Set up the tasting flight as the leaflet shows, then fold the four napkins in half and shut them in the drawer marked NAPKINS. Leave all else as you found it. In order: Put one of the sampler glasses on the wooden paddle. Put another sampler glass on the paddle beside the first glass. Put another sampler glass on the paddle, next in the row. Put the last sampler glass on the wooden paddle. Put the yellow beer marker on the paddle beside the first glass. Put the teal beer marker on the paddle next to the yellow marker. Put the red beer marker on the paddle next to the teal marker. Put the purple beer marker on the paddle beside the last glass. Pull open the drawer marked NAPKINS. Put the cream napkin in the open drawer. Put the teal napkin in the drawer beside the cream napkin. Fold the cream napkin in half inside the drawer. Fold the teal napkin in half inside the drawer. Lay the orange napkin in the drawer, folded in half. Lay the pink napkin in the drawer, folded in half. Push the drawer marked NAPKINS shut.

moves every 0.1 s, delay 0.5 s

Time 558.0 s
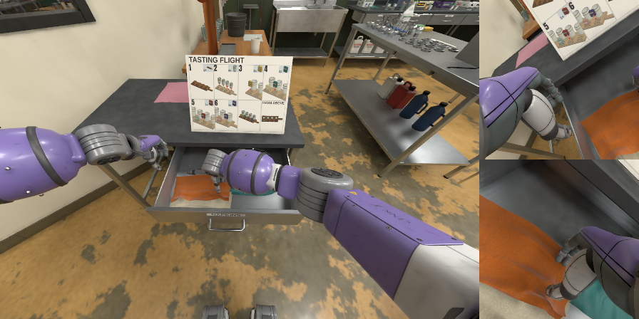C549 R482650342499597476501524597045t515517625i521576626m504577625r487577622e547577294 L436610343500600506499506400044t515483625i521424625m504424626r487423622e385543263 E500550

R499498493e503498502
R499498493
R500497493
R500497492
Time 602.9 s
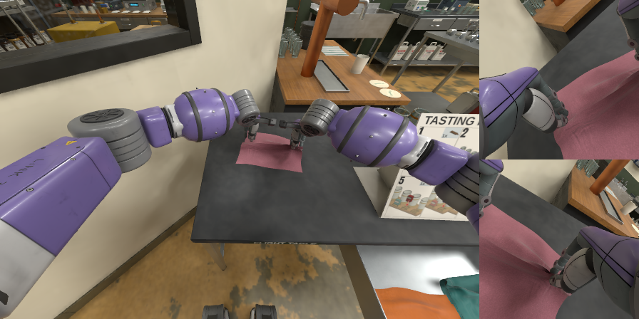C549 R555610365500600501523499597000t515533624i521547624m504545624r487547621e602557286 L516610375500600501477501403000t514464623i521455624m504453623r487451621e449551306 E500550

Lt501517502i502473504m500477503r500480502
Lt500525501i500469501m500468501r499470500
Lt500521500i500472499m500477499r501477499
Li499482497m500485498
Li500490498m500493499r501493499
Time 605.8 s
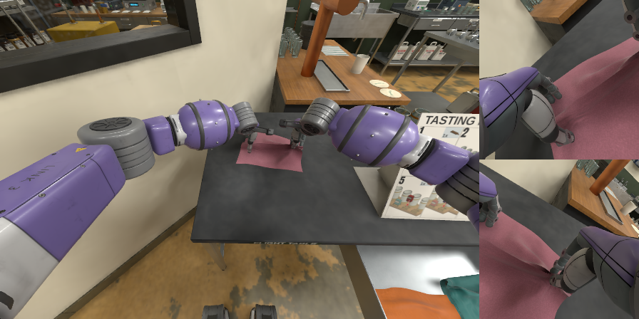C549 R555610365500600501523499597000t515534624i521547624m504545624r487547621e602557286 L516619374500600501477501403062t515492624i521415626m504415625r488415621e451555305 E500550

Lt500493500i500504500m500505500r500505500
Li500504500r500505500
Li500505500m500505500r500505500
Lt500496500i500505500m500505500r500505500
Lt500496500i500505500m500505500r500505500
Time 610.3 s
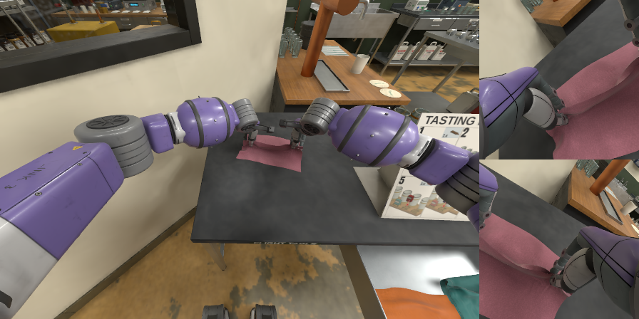C549 R555610365500600501523499597000t515534624i521547624m504545624r487547621e602557286 L516615374500600501477501403000t515465625i522450625m505452626r488453622e450553306 E500550

R500485500 L500483500e497488502
R500484500 L500482500
R500485500e502491502 L500483500
R500485500e502490502 L500483500
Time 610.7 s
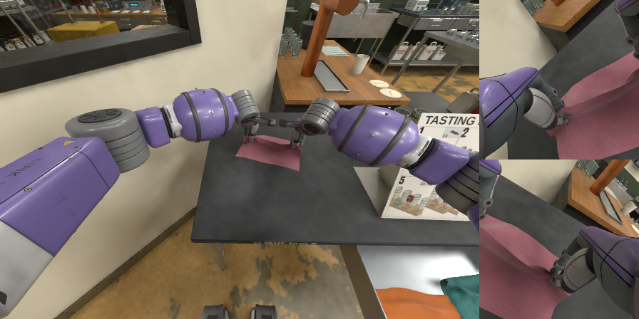C549 R555609365500600501523499597000t515534624i521547624m504545624r487547621e602557286 L516608374500600501477501403000t515465625i522450625m505452626r488453622e448550306 E500550

R500485500 L500483500
R500484500 L500482499
R500485499500499500500 L498485495500498500500
R499485499500498500500 L497485492500495500500
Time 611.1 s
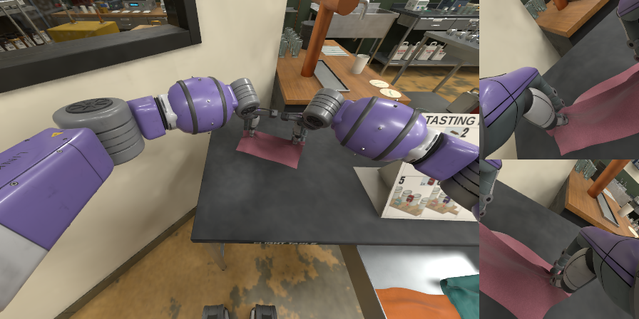C549 R555603365500600501523499597000t515534624i521547624m504545624r487547621e603555286 L516602374500600501477501403000t515465625i522450625m505452626r488453622e448547307 E500550

R497484499500495500500 L495485489499493500500
R496484499500492500500 L496486488499492500500
R496484498499490500500 L495486488499492500500
R496483498499490500500 L495486488499492500500
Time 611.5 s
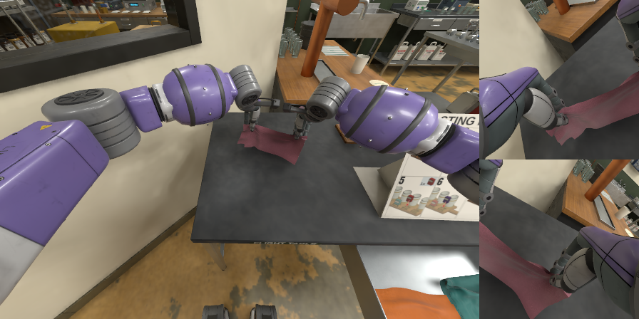C549 R555597365500600501523499597000t515534624i521547624m504545624r487547621e603551287 L516595374500600501477501403000t515465625i522450625m505452626r488453622e447543307 E500550

R496483498500491500500 L495486488499492501500
R496485498500491501500 L496487488500492501500e497490500
R498491499 L498492492500495500500
R499496500
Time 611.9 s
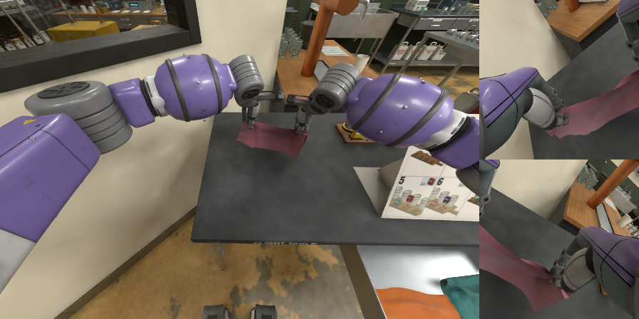C549 R554589364500600500513499599000t515534624i521547624m504545624r487547621e605548286 L514588368501600501489501401000t515465625i522450625m505452626r488453622e444540307 E500550

hold
hold
hold
hold
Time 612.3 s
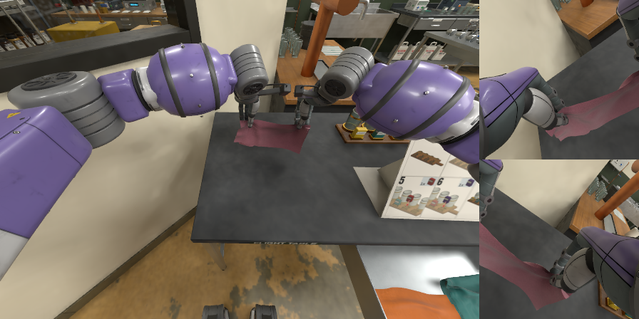C549 R552584364500600500501500600000t515534624i521547624m504545624r487547621e606546286 L512583364500600501499501400000t515465625i522450625m505452626r488453622e442537308 E500550

hold
R500500500
hold
B495499500
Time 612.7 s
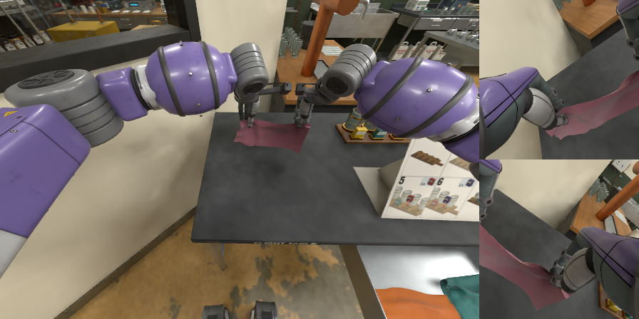C549 R552583364499600500502500600000t515534624i521547624m504545624r487547621e606546286 L512583364500600500499500400000t515465625i522450625m505452626r488453622e442537307 E500550

R500500500500499499500 B486497499
B476494499
R501498497500500500500 B465492499
B455490498
B447488498
B441486498
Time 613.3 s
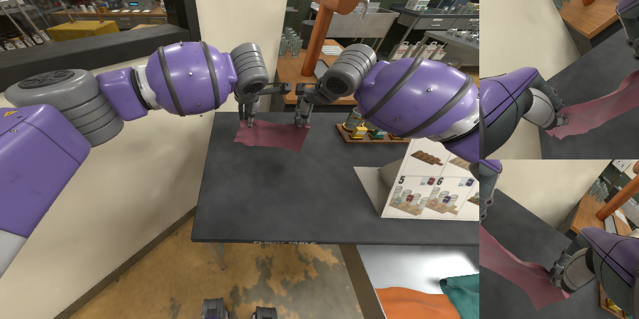C550 R552584363500600500501500600000t515534624i521547624m504545624r487547621e606546285 L512584364500600500499500400000t515465625i522450625m505452626r488453622e442537306 E500550

B436485498
B434485497
B431485497
B432485497
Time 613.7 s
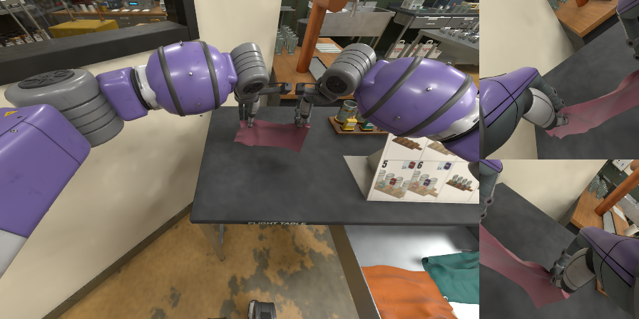C549 R552584363500600500501500600000t515534624i521547624m504545624r487547621e605546289 L512584364500600500499500400000t515464625i522450625m505452626r488453622e442537310 E500550

B435485497
B437485497
B443487498
R500500500 B450489498
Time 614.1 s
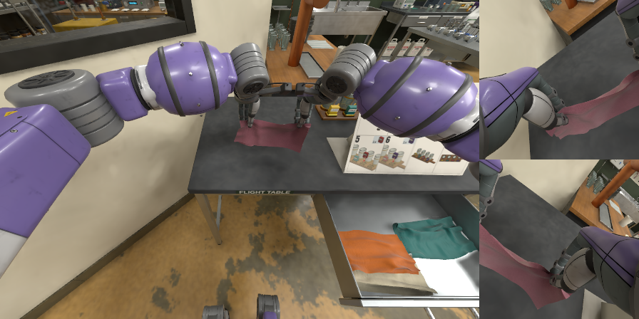C549 R552584363500600500501500600000t515534624i521547624m504545624r487547621e605546290 L512584364500600500499500400000t515464625i522450625m505452626r488453622e441537311 E500550

B458490498
B467492499
B478495499
B488498500
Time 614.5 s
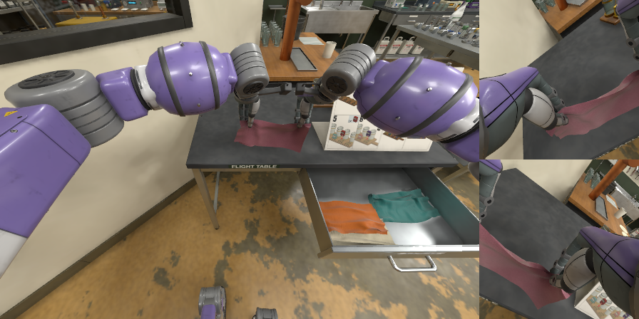C549 R552583364500600500501500600000t515534624i521547624m504545624r487547621e605546287 L512583364500600500499500400000t515464625i522450625m505452626r488453622e442537308 E500550

B497499500
B500497500
B500495500
B499492500
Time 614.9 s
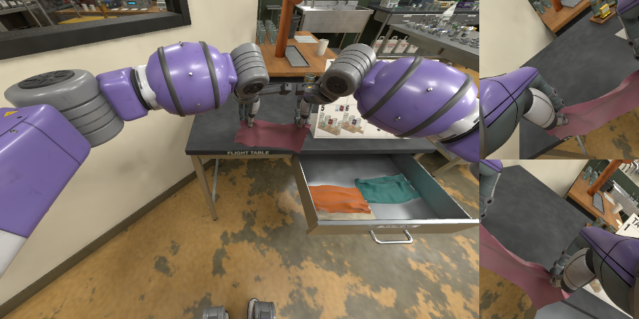C549 R552583364500600500501500600000t515534624i521547624m504545624r487547621e605546287 L512583364500600501499501400000t515464625i522450625m505452626r488453622e442537308 E500550

B499489500
B498486500
B498484500
B498481500
